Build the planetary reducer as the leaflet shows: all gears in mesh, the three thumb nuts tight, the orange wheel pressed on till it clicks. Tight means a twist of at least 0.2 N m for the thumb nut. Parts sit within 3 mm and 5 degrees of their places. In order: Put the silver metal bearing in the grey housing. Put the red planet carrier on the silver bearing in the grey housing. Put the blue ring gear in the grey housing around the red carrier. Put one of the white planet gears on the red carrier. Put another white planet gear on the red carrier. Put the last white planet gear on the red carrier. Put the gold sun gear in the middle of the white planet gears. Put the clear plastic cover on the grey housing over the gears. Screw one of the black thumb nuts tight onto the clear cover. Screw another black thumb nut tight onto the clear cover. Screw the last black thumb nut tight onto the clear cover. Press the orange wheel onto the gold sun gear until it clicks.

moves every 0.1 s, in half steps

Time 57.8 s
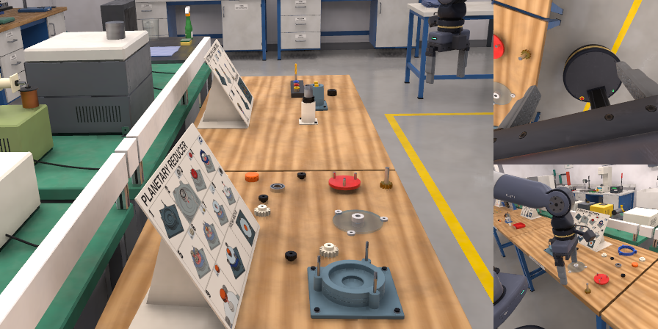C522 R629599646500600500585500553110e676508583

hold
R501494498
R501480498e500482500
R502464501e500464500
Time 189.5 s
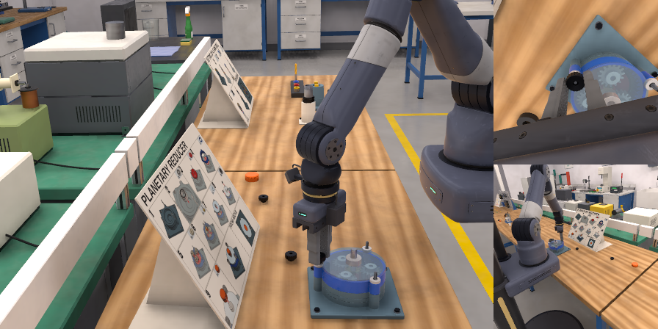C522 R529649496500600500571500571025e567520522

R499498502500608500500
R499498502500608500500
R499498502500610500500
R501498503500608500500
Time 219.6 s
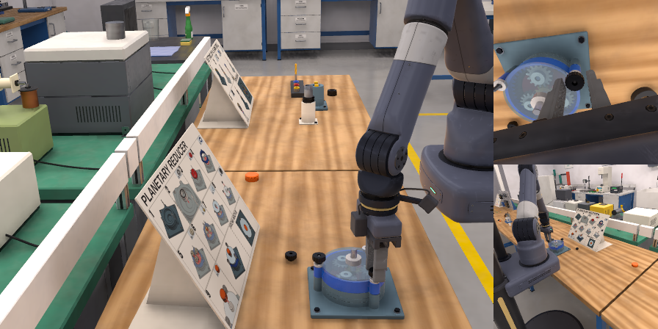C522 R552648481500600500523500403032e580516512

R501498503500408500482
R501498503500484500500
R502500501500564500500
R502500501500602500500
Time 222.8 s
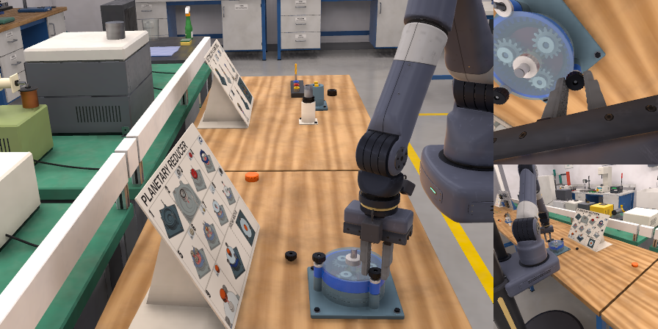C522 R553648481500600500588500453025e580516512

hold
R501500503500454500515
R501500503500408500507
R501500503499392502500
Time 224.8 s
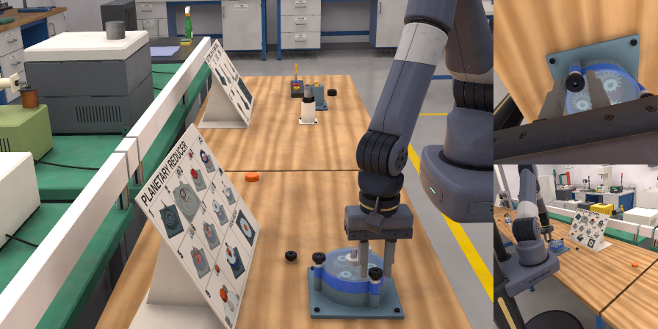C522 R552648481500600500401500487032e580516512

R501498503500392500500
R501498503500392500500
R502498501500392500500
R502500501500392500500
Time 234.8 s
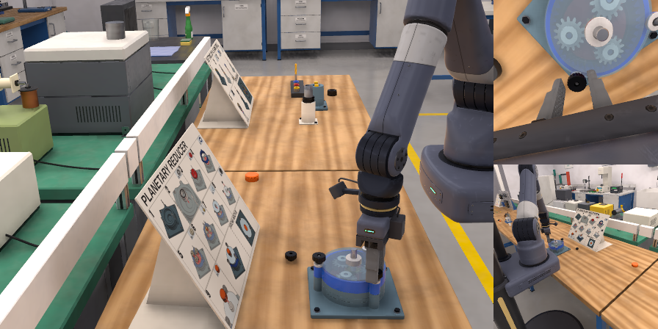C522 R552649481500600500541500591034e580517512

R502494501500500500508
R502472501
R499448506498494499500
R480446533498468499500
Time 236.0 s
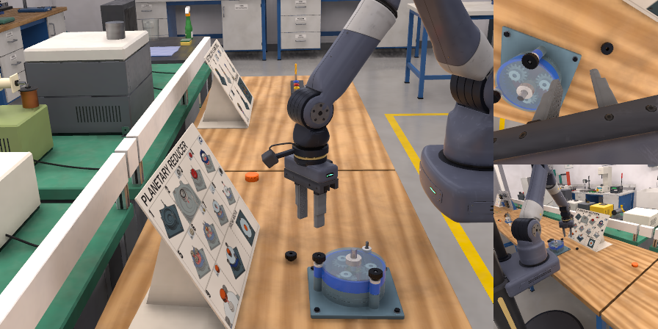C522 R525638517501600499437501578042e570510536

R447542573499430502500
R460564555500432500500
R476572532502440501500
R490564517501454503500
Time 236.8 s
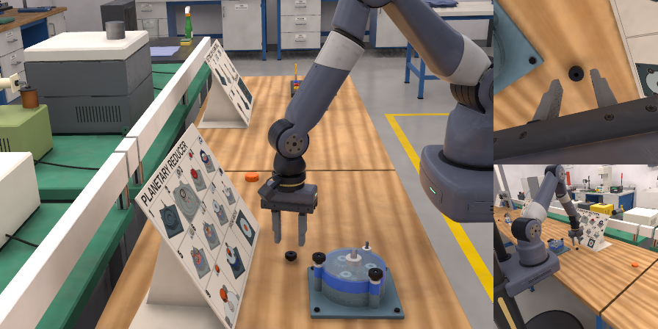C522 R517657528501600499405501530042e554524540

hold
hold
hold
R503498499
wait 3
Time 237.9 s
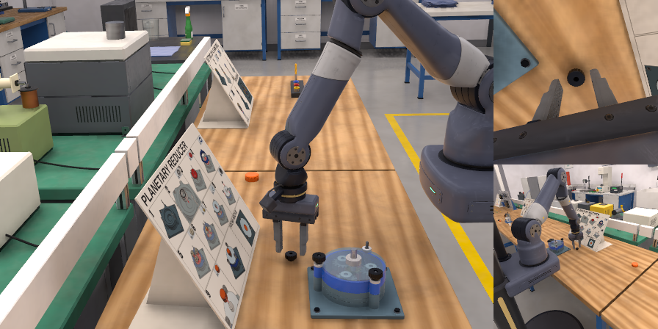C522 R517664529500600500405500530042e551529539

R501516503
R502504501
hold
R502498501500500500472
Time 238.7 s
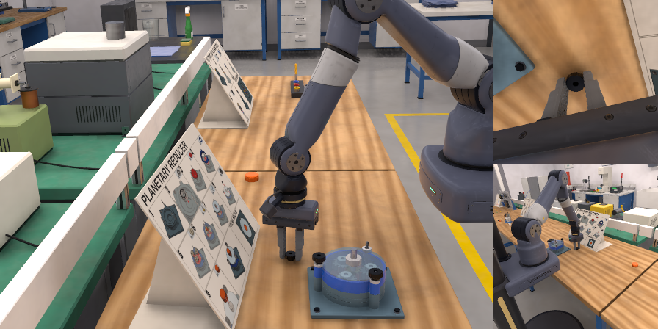C522 R517666529500600500405500531025e550531539

hold
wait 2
R502472501500490500500
R504444500500478500500
R511418497500464500500
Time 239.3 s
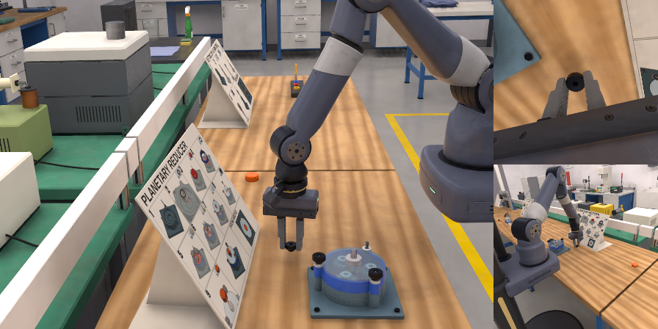C522 R517660529500600500403500523024e553526540

R521406492500450500500
R537408480500444500500
R556422473500442500500
R573446464500442500500
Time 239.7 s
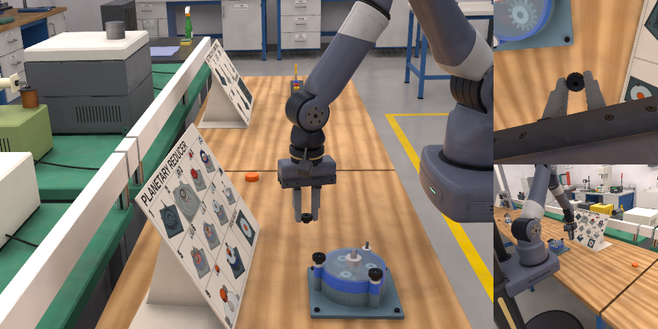C522 R525642525500600500402500482024e567511540

R587468456500442500500
R590486454501442498500
R590496454499444497500
R583508459498448499500
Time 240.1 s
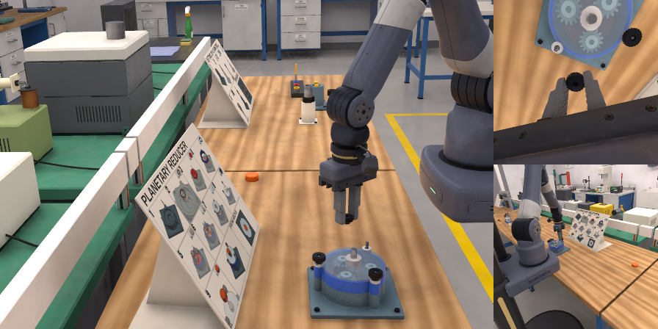C522 R547638514500600501422500437024e579505535

R569516467498454499500
R540526480498470499500
R516532493498488499500
R503520499500496500500
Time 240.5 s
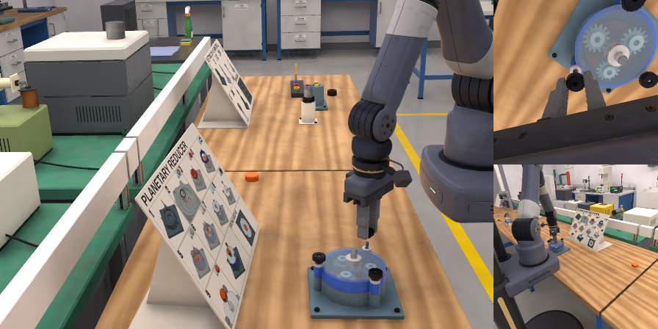C522 R554644510500600500435500424024e580506529

R501506503
hold
hold
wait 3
R499498502
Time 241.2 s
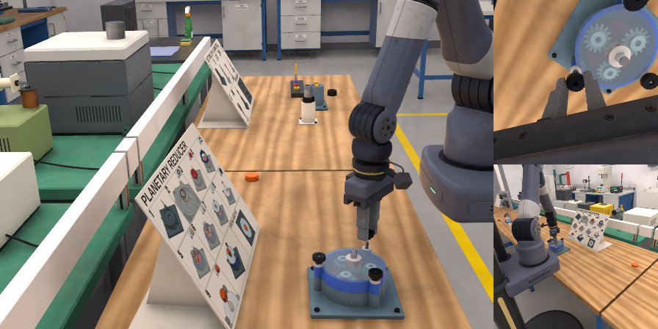C522 R554644510500600500436500424024e579507529

hold
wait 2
R501500503
R502502501
R502504501
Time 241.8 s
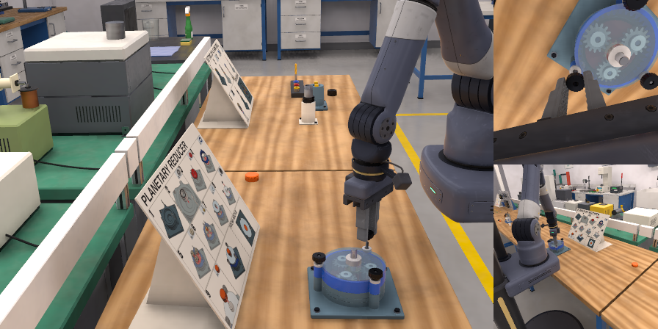C522 R554644510500600500436500424024e579507528

R502504501
R501504503
R501504503
R501504503
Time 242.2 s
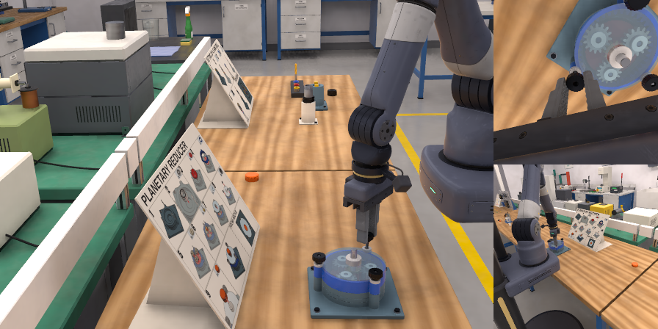C522 R554645510500600500436500424024e578508528

R502504501
R502506501
R501508503
R501510503
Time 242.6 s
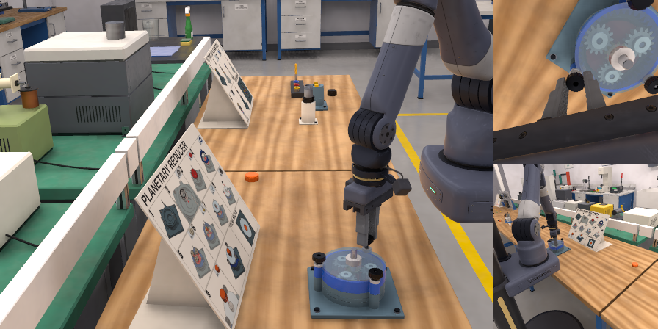C522 R554647510500600500436500423024e577509527

R502510501
R502508501
R501498503
hold
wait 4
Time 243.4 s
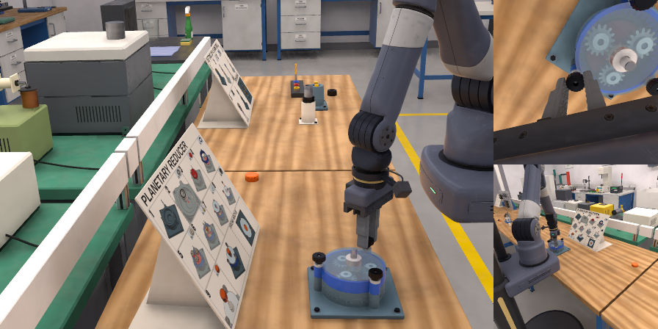C522 R554648510500600500436500423024e577510526

R499498502500544500500
R499498502500588500500
R499498502499600502500
R499498502499602502500
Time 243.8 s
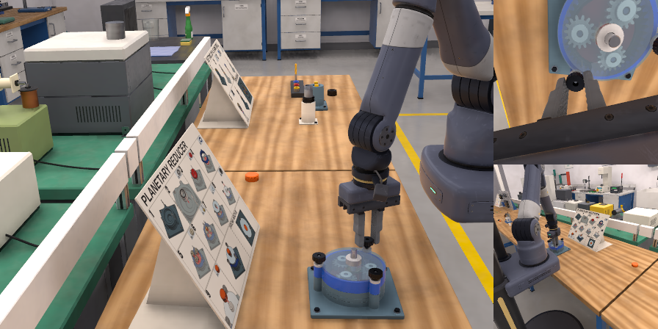C522 R554648510500600500406500465024e576510527

R499498502500604500500
R499498502500602500500
R499498502500602500500
R499498502500602500500
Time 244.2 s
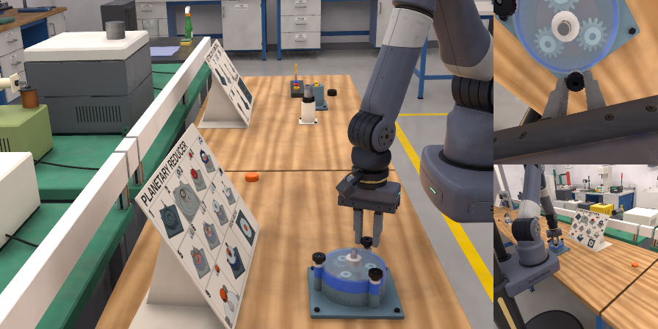C522 R554648510501600500414501550024e576510527

R499498502502604501500
R497498501502604501500
R497498501500602500500
R497498501501602503500
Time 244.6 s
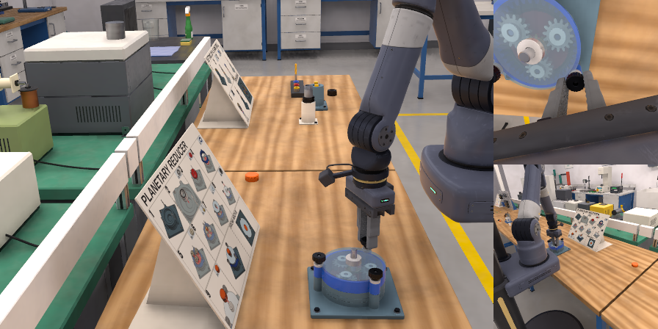C522 R554648510501600500475500597024e576510527

R497498501502602501500
R497498501500604500500
R496498502502604501500
R496498502502602501500
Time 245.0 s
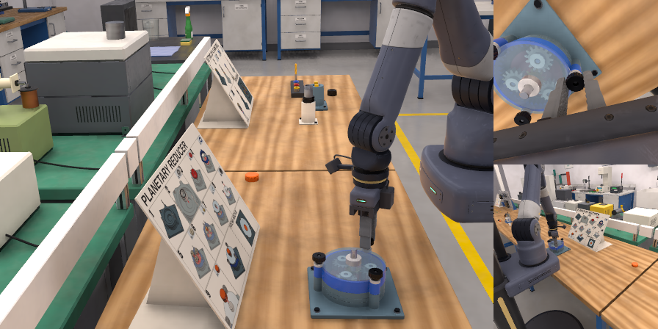C522 R554648510501600500551500586024e576510527

R498498503502602501500
R498498503502602501500
R498498503502602501500
R498498503502604501500
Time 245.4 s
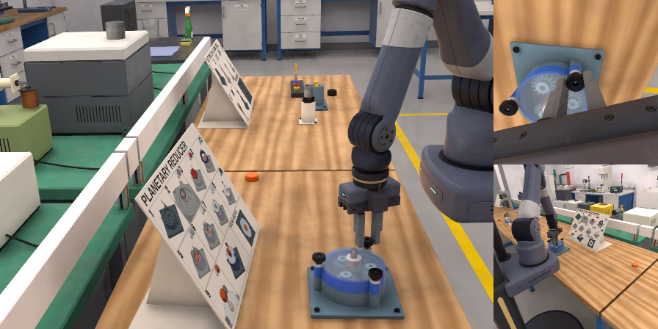C522 R554648510500600500597500525024e576510527

R498498503502602501500
R498498503502602501500
R498498503502602501500
R498498503502596501500
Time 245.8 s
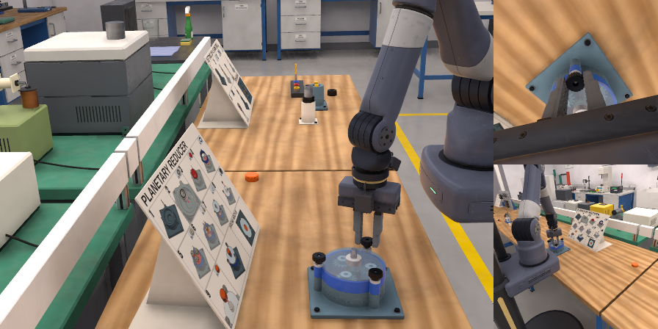C522 R554648510500600500591500458024e576510527

R498498503502560501500
hold
R498498503500502500500
hold
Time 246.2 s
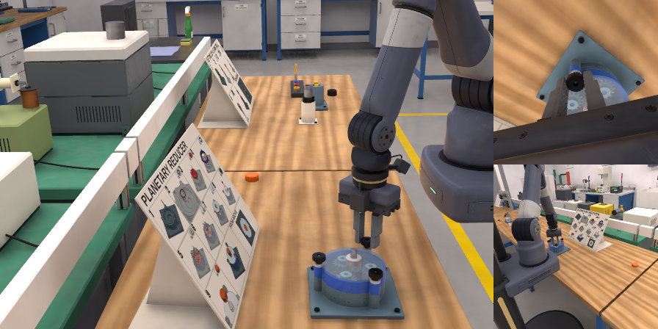C522 R554648510500600500576500435024e576510527

hold
R501498503500500500500
hold
hold
hold
R501498503500500500500
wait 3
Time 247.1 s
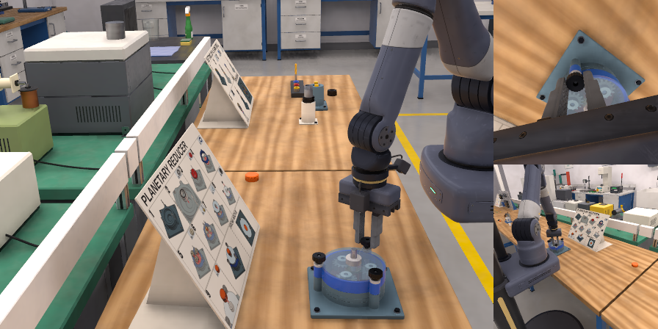C522 R554648510500600500576500435024e576510527

R501498503500492500514
R501498503500452500507
R499498502500410500500
R499500502500394500500
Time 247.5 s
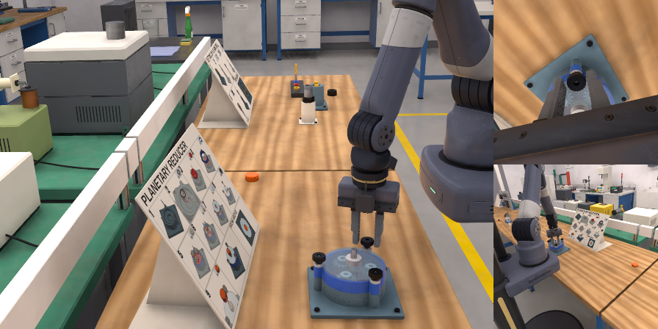C522 R554648510500600500597500475031e576510527

R501500503500392500500
R502498501499390502500
R502498501497390501500
R501500503500392500500
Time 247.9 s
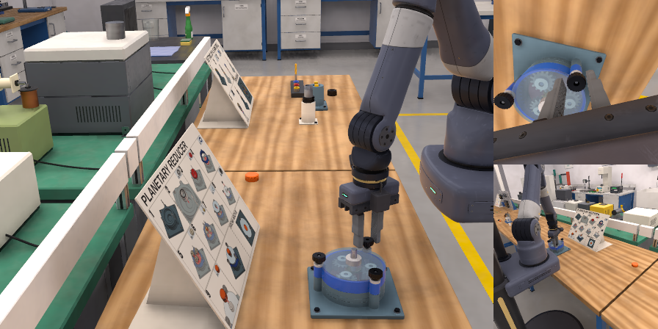C522 R554648510500600500589500546031e576510527

R501500503500392500500
R502498501500392500500
R502498501500392500500
R502498501500392500500
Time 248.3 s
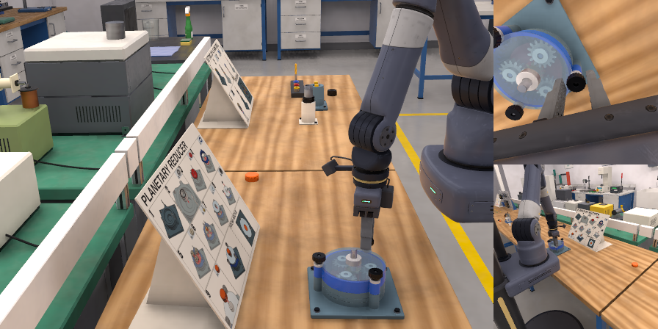C522 R554648510500600500517500599031e577510526

R501500503500392500500
R501500503500390500500
R501498503500390500500
R501498503500392500500
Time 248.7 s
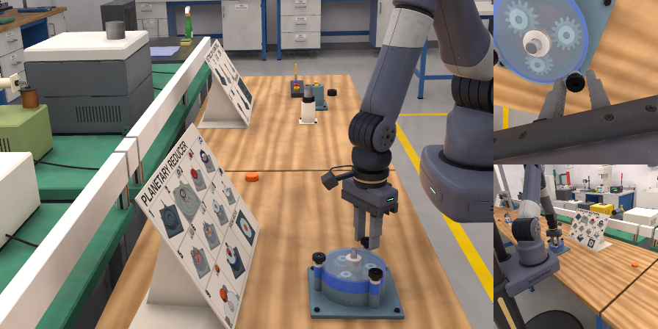C522 R554648510500600500438500579031e577510527

R501500503500392500500
R502500501500390500500
R500498500500392500500
R500498500500392500500
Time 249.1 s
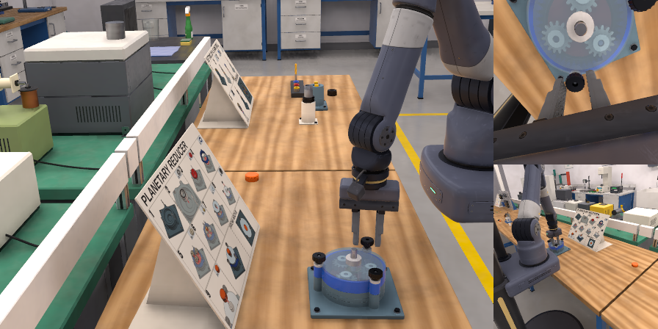C522 R554648510500600500400500508031e576510526

R501498503500392500500
R501500503500392500500
R501500503500392500500
R502498501500392500500
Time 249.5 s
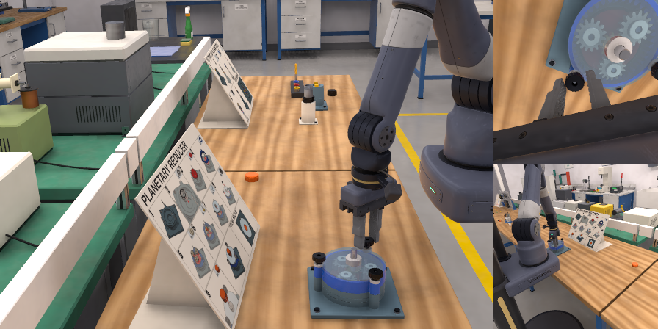C522 R554648510500600500427500432031e576510526

R502498501500390500500
R501500503500390500500
R501500503500392500500
R501498503498392499500
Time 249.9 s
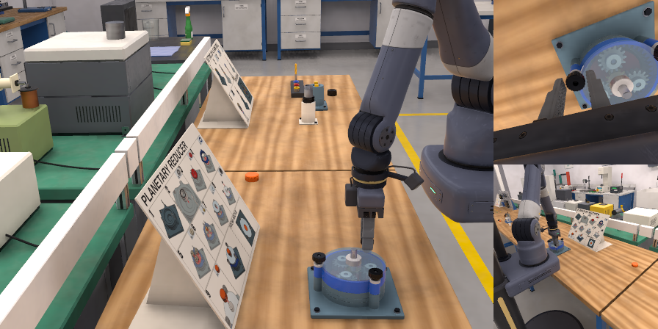C522 R554648510500600500491500400031e576510526

R502498501498408499483
R502498501500484500500
R501500503500566500500
R501500503500602500500
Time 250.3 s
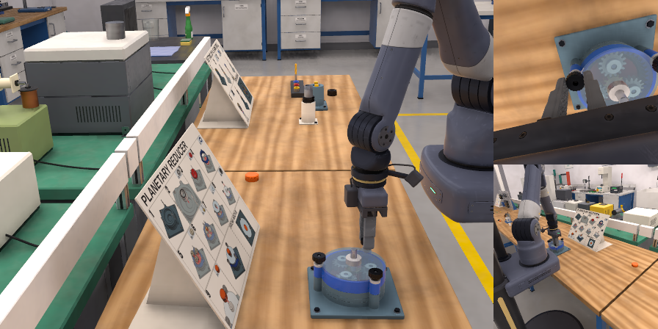C522 R554648510500600500495500400025e576510527

R501500503502608501500
R502500501500608500500
R502500501500610500500
R500500500500610500500
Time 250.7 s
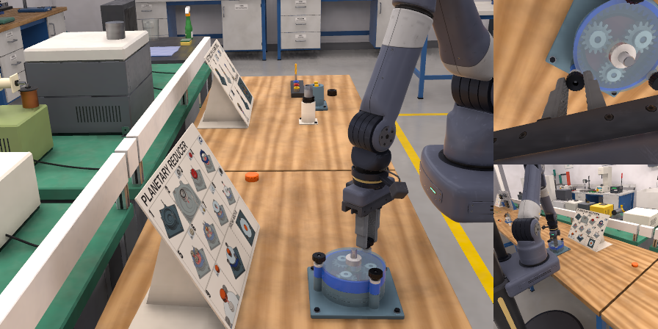C522 R554648510500600500423500436025e576510527

R500500500500608500500
R500500500500610500500
R500500500500610500500
R500500500500610500500
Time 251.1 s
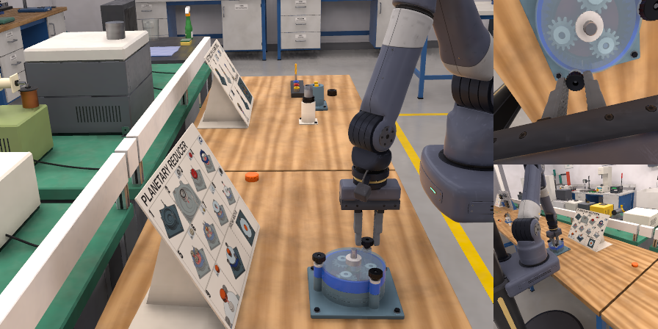C522 R554648510500600500401500514025e576510527

R498500499500608500500
R498500499500608500500
R497500501500610500500
R497500501500610500500
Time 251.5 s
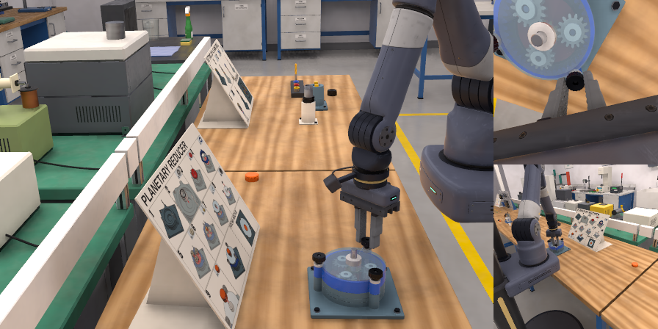C522 R554648510501600500435500576025e576510526

R497500501500610500500
R497500501501608503500
R497500501502608501500
R496500502500610500500
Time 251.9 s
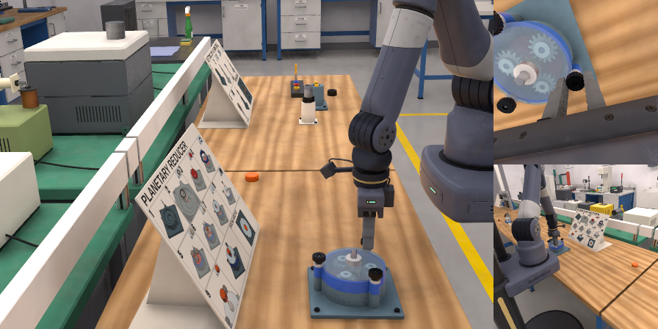C522 R554648510501600500524500597025e576510526

R496500502502608501500
R496500502502608501500
R496500502502610501500
R498500503502610501500
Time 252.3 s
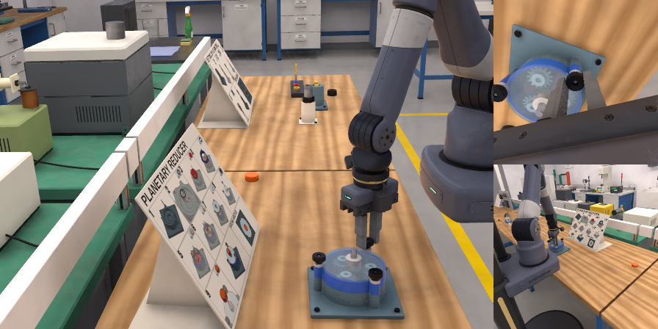C522 R554648510500600500582500557025e576510526

R498500503502608501500
R498500503500608500500
R498500503500608500500
R498500503502610501500
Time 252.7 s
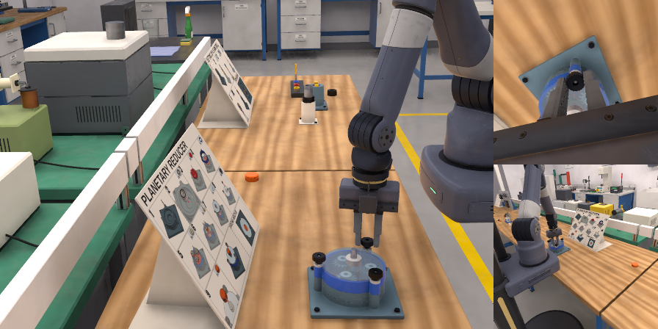C522 R554648510500600500595500468025e576510526

R500500504502600501500
R500500504500562500500
R500500504500522500500
hold
